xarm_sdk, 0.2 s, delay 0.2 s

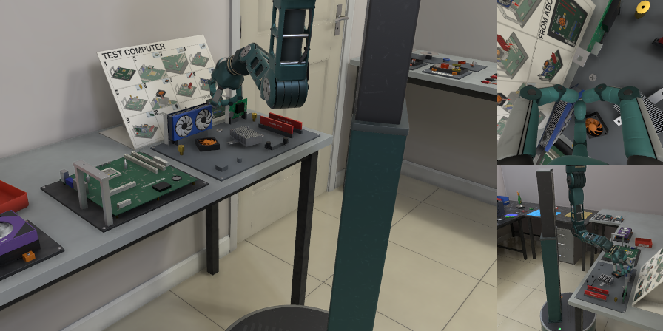R 355 -351 95, 36 -26 -90, -75 50 -44, 8, tips 0 -12 137, 11 6 136, -11 6 136. Base. Camera -83 1042 579, 21 -88 -43, -97 -25 2
arm.set_servo_cartesian([355.3, -350.7, 95.4, -154.0, -0.8, -124.2])
arm.set_gripper_position(46)
arm.move_thumb(0.0, -12.2, 136.7)
arm.move_index(10.7, 6.2, 136.1)
arm.move_middle(-10.7, 6.2, 136.1)
base.move(0.0, 0.0, 0.0)

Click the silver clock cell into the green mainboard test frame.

arm.set_servo_cartesian([350.5, -360.4, 42.6, -155.5, 0.1, -125.8])
arm.set_gripper_position(48)
arm.move_thumb(0.0, -12.3, 136.8)
arm.move_index(10.7, 6.6, 136.3)
arm.move_middle(-10.8, 6.7, 136.3)
